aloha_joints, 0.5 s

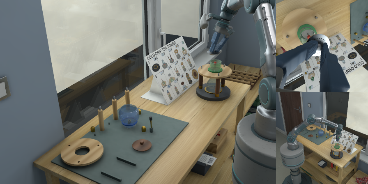R joints 51 39 73 21 73 -21, 493 -440 279, 21 28 -94, 57 75 35, 13. Torso joints 205. Base. Camera -190 1222 946, 52 -72 -46, -82 -57 -4
[0.892, 0.685, 1.276, 0.364, 1.281, -0.364, 0.15, 0.205, 0.000, 0.000, 0.000]

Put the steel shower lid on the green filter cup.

[0.913, 0.732, 1.269, 0.362, 1.249, -0.397, 0.10, 0.205, 0.000, 0.000, 0.000]
